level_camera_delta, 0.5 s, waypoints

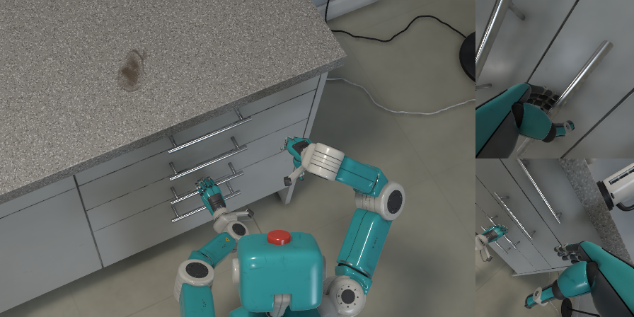R 200 1504 721, 0 100 0, -44 0 90, 63, tips 10 -8 81, 14 69 82, 3 70 83, -8 70 80, -19 69 68. L 27 1825 800, -32 69 65, 31 72 -62, 31, tips 9 -10 82, 14 -51 82, 3 -51 83, -8 -52 80, -18 -53 72. Camera 2328, 5 90 43, 100 -6 0

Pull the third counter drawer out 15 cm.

R500500500 L500500500500500500483t501491500i500507500m500510500r500509500l500507500
